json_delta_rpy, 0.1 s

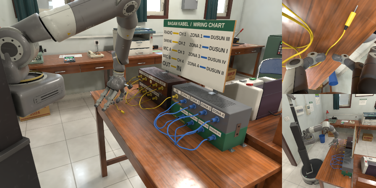R 551 -58 19, -4 15 -99, -97 22 7, 17, tips 0 -21 158, 30 124 158, 0 19 160, -30 123 159. Base. Camera -349 -600 494, 86 36 -37, 39 -92 0

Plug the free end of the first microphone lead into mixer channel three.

{"arm": {"position": {"x": -6.0, "y": -0.6, "z": 10.3}, "rotation": {"roll": 0.0, "pitch": 0.0, "yaw": -6.1}, "grip": 0.10}}
